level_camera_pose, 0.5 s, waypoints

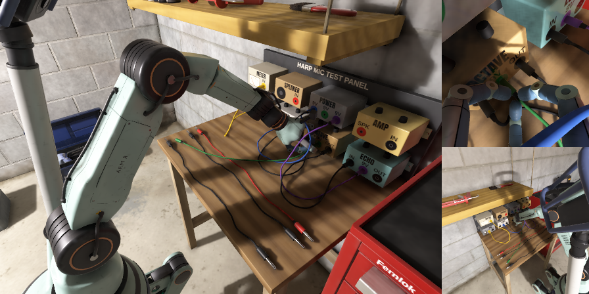R 275 502 646, 73 68 0, -49 53 -69, 12, tips 0 -15 132, 11 6 132, -12 7 132. Base. Camera 535, -3 60 80, 100 6 0
R569625411573568500451553431012t500500500i500500500m500500500 B500500500

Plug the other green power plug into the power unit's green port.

R564623411572569498449551431030t500493501i508505501m493504501
